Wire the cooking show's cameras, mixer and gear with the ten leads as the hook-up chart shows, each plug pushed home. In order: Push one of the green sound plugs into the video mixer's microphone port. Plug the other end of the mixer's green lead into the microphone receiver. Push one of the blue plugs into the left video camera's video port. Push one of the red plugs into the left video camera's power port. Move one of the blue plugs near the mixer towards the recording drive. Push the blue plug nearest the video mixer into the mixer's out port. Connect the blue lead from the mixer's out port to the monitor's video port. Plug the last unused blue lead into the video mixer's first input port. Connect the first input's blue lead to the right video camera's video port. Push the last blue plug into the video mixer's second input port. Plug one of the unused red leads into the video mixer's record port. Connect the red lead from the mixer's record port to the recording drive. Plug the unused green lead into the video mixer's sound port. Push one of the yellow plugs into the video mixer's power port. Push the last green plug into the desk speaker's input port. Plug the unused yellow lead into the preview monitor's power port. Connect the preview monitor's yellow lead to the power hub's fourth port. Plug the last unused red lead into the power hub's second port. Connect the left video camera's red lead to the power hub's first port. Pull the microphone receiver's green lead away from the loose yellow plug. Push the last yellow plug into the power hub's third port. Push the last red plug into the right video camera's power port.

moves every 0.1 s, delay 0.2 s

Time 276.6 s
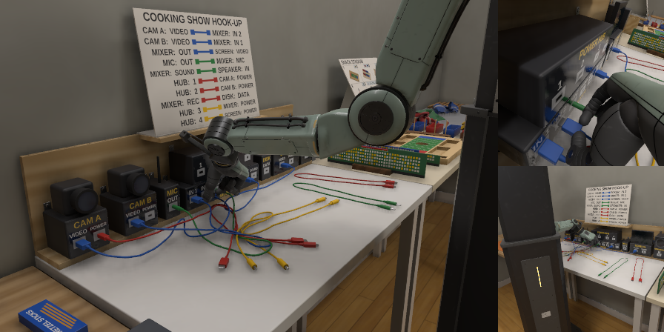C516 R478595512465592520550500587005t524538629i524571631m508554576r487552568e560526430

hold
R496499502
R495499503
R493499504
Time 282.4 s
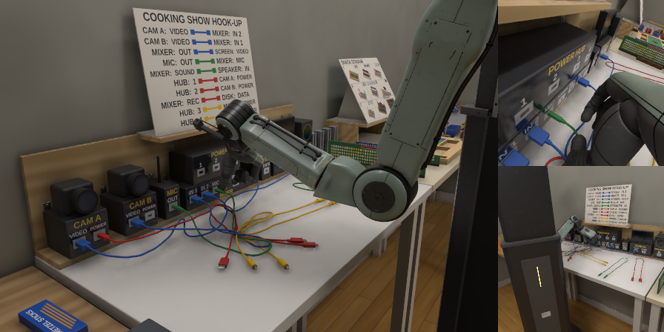C516 R491588513473595516549499587012t522534628i523578631m508553589r487549580e564561429

R545502524494499489500
R544501524494499489500
R544501524494500488500
R544501524495500488500
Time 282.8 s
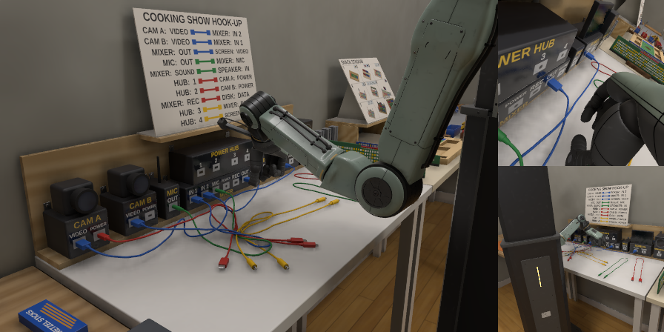C516 R512589523488599506547500588012t522534628i523578631m508553589r487549580e567561433

R544501525495499488500
R545502524494499488500
R544502524494499489500
R544502524495499489500
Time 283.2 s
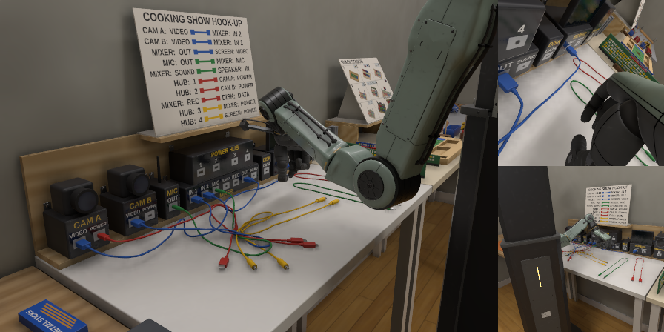C516 R533589533505600497546501589012t522534628i523578631m508553589r487549580e568560439

R544501524495499488500
R544501524495499488500
R544502524495498488500
R544501524495498488500
